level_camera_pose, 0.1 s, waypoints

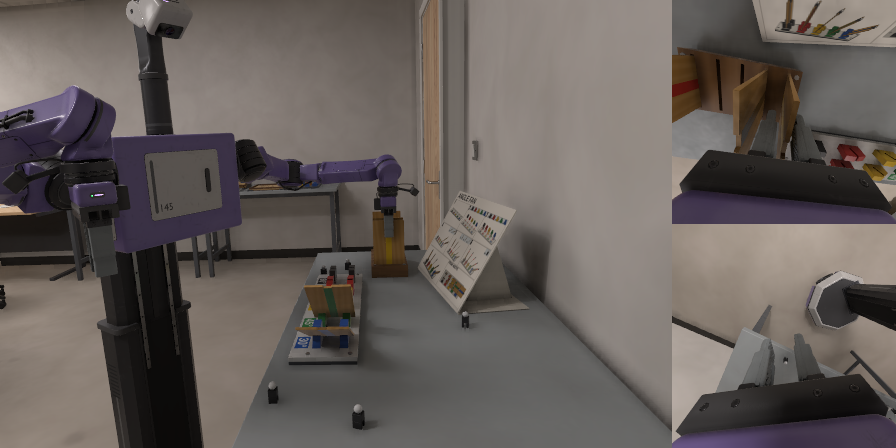R -353 172 660, 0 100 0, -58 0 82, 30. L 158 325 1492, 0 100 0, -8 0 -100, 24. Base. Camera 472, -1 19 98, 100 5 0
R412543415500600500442500582030 L540581623500600500492500400024 B500500500

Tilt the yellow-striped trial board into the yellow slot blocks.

R412543415500600501443499582030 L540582623500600500492500400013
